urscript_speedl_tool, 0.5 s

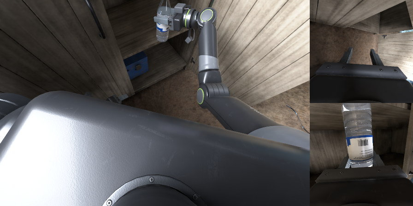R 26 371 569, -84 21 50, -52 -2 -86, 59. L -174 599 249, 38 69 62, 68 -66 32, 55. Camera 992, 0 93 36, 100 0 0

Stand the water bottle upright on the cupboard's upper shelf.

speedl(in_tool([-0.021, 0.030, 0.199, 0.00, 0.00, 0.00]), a=5) # right
rq_move(131) # right
speedl(in_tool([0.000, 0.000, 0.000, 0.00, 0.00, 0.00]), a=5) # left
rq_move(126) # left
